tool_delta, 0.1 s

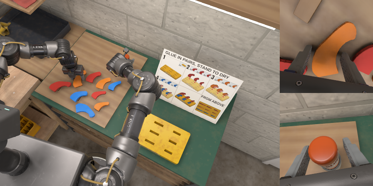R -68 1012 728, 23 65 73, 95 0 -30, 65. L -374 1090 639, 0 100 0, 100 0 -9, 58. Base. Camera 1116, 1 90 44, 100 -1 0

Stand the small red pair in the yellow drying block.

R500499470500500500500 L499500477500500501493 B500500500
